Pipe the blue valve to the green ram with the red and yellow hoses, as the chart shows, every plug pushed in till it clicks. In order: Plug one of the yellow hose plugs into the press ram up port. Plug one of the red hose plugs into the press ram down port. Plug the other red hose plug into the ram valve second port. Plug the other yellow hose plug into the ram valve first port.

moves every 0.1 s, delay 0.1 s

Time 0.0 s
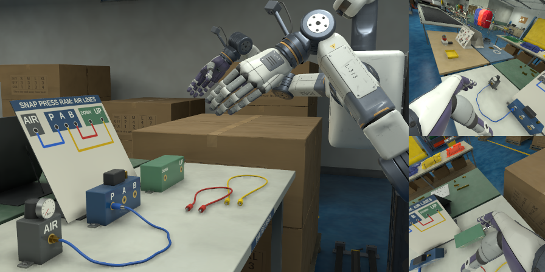C508 R494506631457564436444537574096t515488623i521606624m504606625r487607622l472604602e584508690 L512509469444568547557491582096t515512623i521394624m504394625r487393622l472396602e594540434

hold
R500498500 L500498500
R500492500e500492500 L500492500e500492500
R500483500e500483500 L500483500e500483500
R500475500e499476500 L500475500e499476500
R501470500e499473499 L501470500e496472499
R500472500e499473499 L500471500e497473499
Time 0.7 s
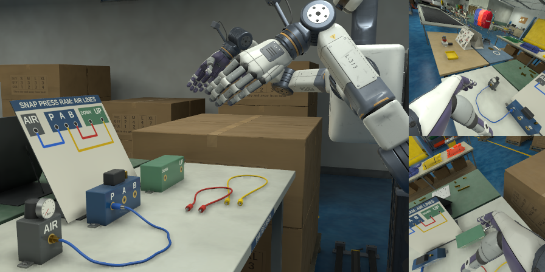C508 R494500631457564436444537574096t515488623i521606624m504606625r487607622l472604602e584502690 L512504469444568547557491581096t515512623i521394624m504394625r487393622l472396602e594534434

R500474500e500474500 L500474500e499474499
R500477500e500477500 L500477500e500477500
R500476500e500477500 L500477500e500477500
R500477500e500477500 L500477500e500477500
R500480500e501478500 L500479500e502478500
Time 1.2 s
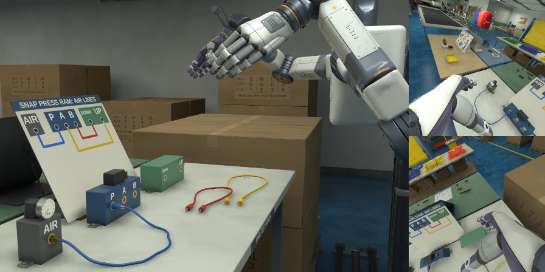C508 R494487631457564436444537574096t515488623i521606624m504606625r487607622l472604602e583490690 L512491469444568547557491582096t515512623i521394624m504394625r487393622l472396602e593522434

R500486500e502481501 L500485500e506483502
R500493500
hold
hold
hold
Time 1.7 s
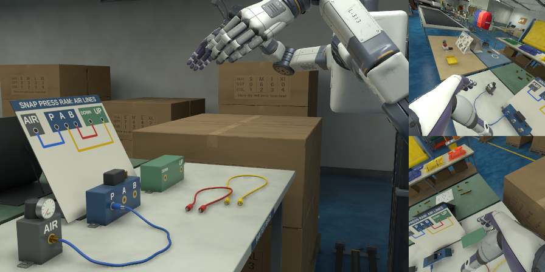C508 R494481631457564436444537574096t515488623i521606624m504606625r487607622l472604602e584483690 L512485469444568547557491582096t515512623i521394624m504394625r487393622l472396602e595515435

hold
hold
B500502500
B500508500
B500516500
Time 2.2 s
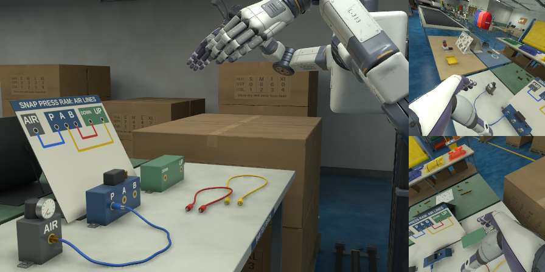C508 R494481631457564436444537574096t515488623i521606624m504606625r487607622l472604602e584483690 L512484469444568547557491582096t515512623i521394624m504394625r487393622l472396602e594515434

B500525499
B500534499
B500542499
B500547499
B500553499
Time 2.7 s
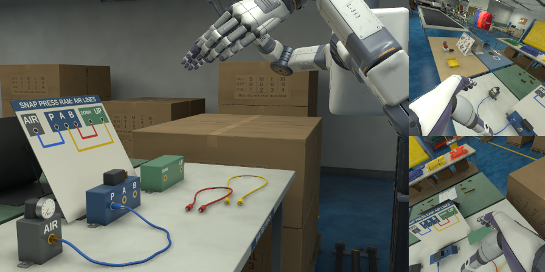C508 R488481616457564436444537574096t515488623i521606624m504606625r487607622l472604602e579483676 L506484454444568547557491581096t515512623i521394624m504394625r487393622l472396602e589515421

B500559499
B500564499
B500568498
B500570498
B500572498
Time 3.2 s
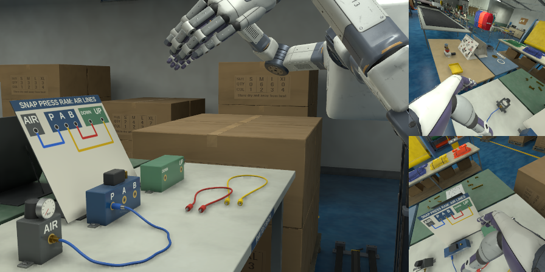C508 R478481585456564437445537575096t515488623i521606624m504606625r487607622l472604602e570483647 L495484423444568548558491581096t515512623i521394624m504394625r487393622l472396602e578515391

B500572499
B499573499
B499572499
B500570498
B500567498
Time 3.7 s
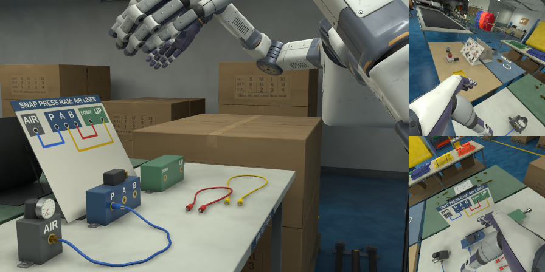C508 R466481550456564437445536575096t515488623i521606624m504606625r487607622l472604602e558483611 L482484388444568548558491581096t515512623i521394624m504394625r487393622l472396602e565515355

B499562498
B499558499
B499551499
R501500502 B500545499
B500538499
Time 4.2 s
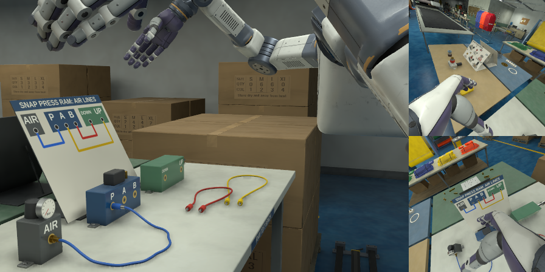C508 R456481521456564437445536575096t515488623i521606624m504606625r487607622l472604602e548483580 L471485359445568548559490580096t515512623i521394624m504394625r487393622l472396602e554515325

B499531500
B499523500
B500515500
hold
hold
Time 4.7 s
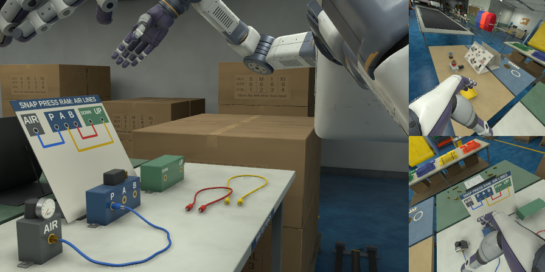C508 R451481508456564437446536576096t515488623i521606624m504606625r487607622l472604602e543483566 L467485346445568549559490580096t515512623i521394624m504394625r487393622l472396602e548515311

hold
hold
L500500499
hold
hold
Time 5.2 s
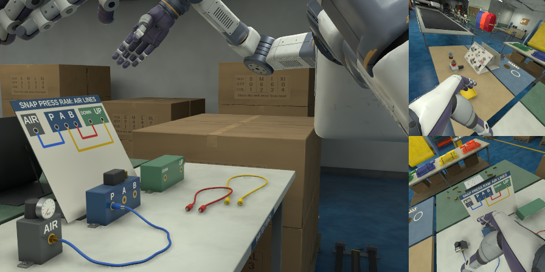C508 R452481510456564437445537575096t515488623i521606624m504606625r487607622l472604602e543483566 L467484347445568548559491580096t515512623i521394624m504394625r487393622l472396602e548515311

hold
hold
hold
hold
hold
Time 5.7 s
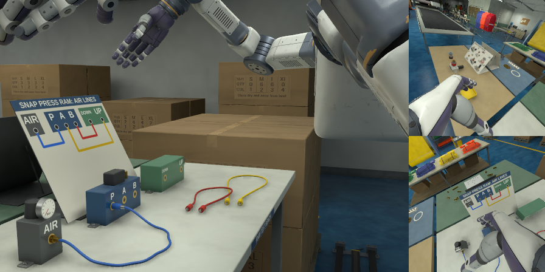C508 R452481510456564437445537575096t515488623i521606624m504606625r487607622l472604602e543483566 L467484347445568548559491580096t515512623i521394624m504394625r487393622l472396602e548515311

Ri499500500m500495500r500499500
Ri497500500m500471496r500482501l500495503
Ri495500500m501446477r501452490l503467506
Ri495500500m502446460r502437461l507440489
Rm502467455r502454449l507441460
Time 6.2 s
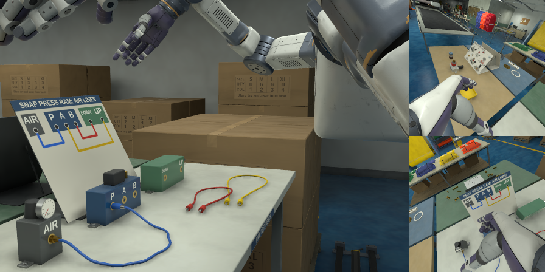C508 R452481509456564437446537575082t515488623i517605624m505565614r488573619l474585609e543483566 L467484347445568548559491580096t515512623i521394624m504394625r487393622l472396602e548515311

Rm501488470r502480458l502468454
Rm500499488r501497482l501493468
Rm500499496l501501491
Rr500500495l501501496
Rr500501496
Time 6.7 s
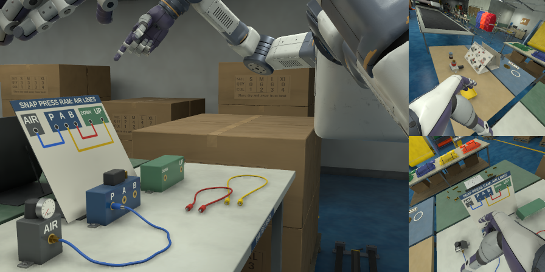C508 R452481509456564437446537575072t515488623i515605624m506544575r490539570l479538562e543483566 L467484347445568548559491580096t515512623i521394624m504394625r487393622l472396602e548515311

Rr500500498l500500498
Rr500500499l500500499
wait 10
R501501501t500501501i500498501
R507506506501498500500t500512502i500483502
R516513512503495501500t500512501
R526521519505492501500t500514501i500487500
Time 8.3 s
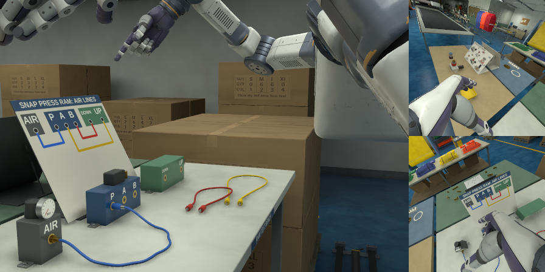C508 R452482510456564437445536575068t515490624i515601625m506543575r490540566l479539560e544484567 L467485347445568548559491580096t515512623i521394624m504394625r487393622l472396602e548515311

R533527525506490501500i500491499
R537531528507489501500t500504499i500489500
R538532529508489501500t500502498i500487500
R539534529508488501500t500508499i500495500
R539534528507488501500t500510500i500495500
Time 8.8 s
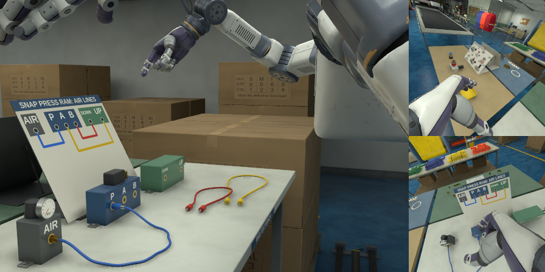C508 R468495522465570438433527569042t515504625i515579626m506543575r490540566l479539560e566490575 L467484347445568548559491580096t515512623i521394624m504394625r487393622l472396602e548515311

R538534528507488501500t500511500
R537535528508488501500t499500500i500498500
R537536527508488501500t500510499i501487498m500500498r500501499l500500499
R536538527508488501500t500503500i500499500m500501500r500501500l501500500
R535539525507488501500t500505500
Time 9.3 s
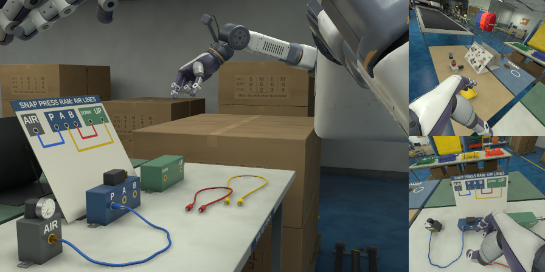C508 R487513536476577442419517557029t515514624i516573625m506543574r490540566l479539559e596488578 L467484347445568548559491580096t515512623i521394624m504394625r487393622l472396602e548515311

R534540525507488502500t500501500i499506501l500500501
R533541525507488502500
R532543524508488501500
R530545522508489501500
R528548520508489501500
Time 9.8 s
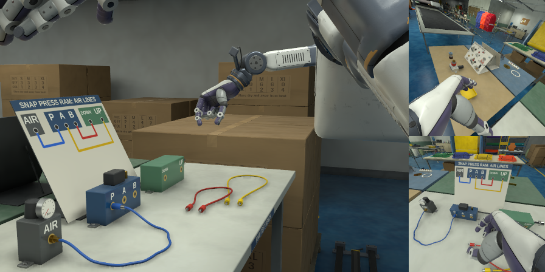C508 R504533548485584447409509541024t515519624i515574626m506544574r490541566l478539560e615478574 L467484347445568548559491580096t515512623i521394624m504394625r487393622l472396602e548515311

R525550518508488501500
R522552516508488501500
R518554513508488502500
R514556510508488502500
R509556506506491501500
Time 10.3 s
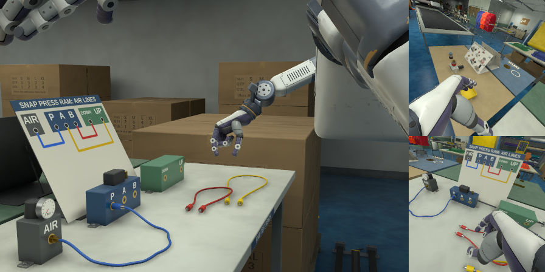C508 R516557557492590456403503523024t515520624i515574626m506544574r490541566l478539560e616477574 L467484347445568548559491580096t515512623i521394624m504394625r487393622l472396602e548515311

R504554503
R501546501
R501535500
R501520500501500500500
hold
